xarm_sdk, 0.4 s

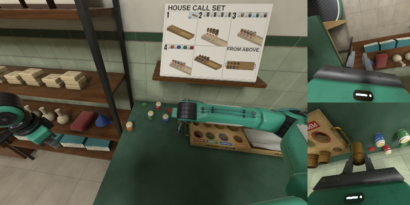R 562 -230 934, 58 -23 -78, 39 92 1, 33. L 438 339 1000, 13 -1 -99, 59 81 7, 24. Base. Head -8 40. Camera 139 -11 1416, 76 -11 -64, -14 -99 0
right.set_servo_cartesian([562.3, -229.6, 934.0, 179.1, 38.3, 156.7])
right.set_gripper_position(254)
left.set_servo_cartesian([438.4, 339.4, 999.8, 176.2, 6.6, 143.6])
left.set_gripper_position(184)
base.move(0.0, 0.0, 0.0)
head.move(-8.0, 40.0)

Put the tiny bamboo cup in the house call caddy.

right.set_servo_cartesian([562.5, -296.3, 927.9, 179.2, 38.3, 149.6])
right.set_gripper_position(233)
left.set_servo_cartesian([438.3, 339.4, 999.6, 176.1, 6.5, 143.6])
